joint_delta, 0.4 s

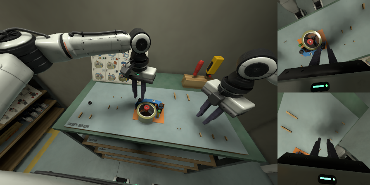R joints 94 58 -89 118 95 -93 125, 394 -246 93, -1 0 -100, -91 -42 0, 27. L joints 99 20 -93 90 99 -90 -124, 467 51 113, 0 0 -100, 25 97 0, 27. Torso joints 344. Base. Head 8 45. Camera 150 10 465, 70 9 -71, 13 -99 0

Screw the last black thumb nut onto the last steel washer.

R499500499500499501500500 L524544490521523497739509 T501 B500500500
